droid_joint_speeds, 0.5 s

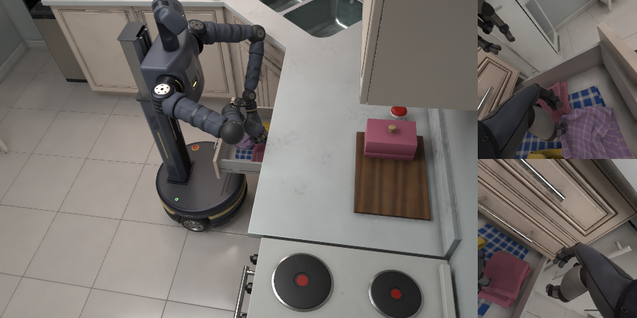R joints 85 23 -128 127 -159 83 -55, 405 -71 692, 7 0 -100, 100 1 7, 44, tips 15 17 125, 24 76 126, 6 76 125, -10 40 66, -22 40 59. L joints 68 35 -133 107 -3 -22 69, 331 81 543, -1 1 -100, -35 94 1, 31, tips 15 -23 124, 24 -70 125, 6 -70 125, -10 -40 66, -21 -39 60. Torso joints 573. Base. Camera 765 -1379 2196, -22 60 -77, 97 21 -11

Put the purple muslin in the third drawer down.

[0.00, 0.00, 0.00, 0.00, 0.00, 0.00, 0.00, 0.54, 0.000, 0.000, 0.000, 0.000, 0.000, 0.000, 0.000, 0.000, 0.000, 0.000, 0.000, 0.000, 0.000, 0.000, 0.000, -0.27, 0.22, 0.22, 0.19, -0.10, -0.47, 0.23, 0.67, 0.000, 0.000, 0.000, 0.000, 0.000, 0.000, 0.000, 0.000, 0.000, 0.000, 0.000, 0.000, 0.000, 0.000, 0.000, 0.001, 0.000, 0.000, 0.000]
